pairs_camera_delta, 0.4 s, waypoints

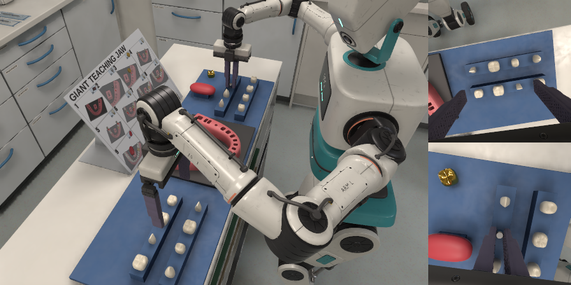R 65 -227 1281, 0 71 71, 95 22 -23, 14. L -95 123 751, 0 71 71, -35 66 -67, 128. Base. Camera 799, 0 -71 -70

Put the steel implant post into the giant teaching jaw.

R: position x=+0 y=-7 z=-7 grip=-6 | L: position x=+0 y=+0 z=+0 | base forward=+0 left=+0 turn_left=+0.0
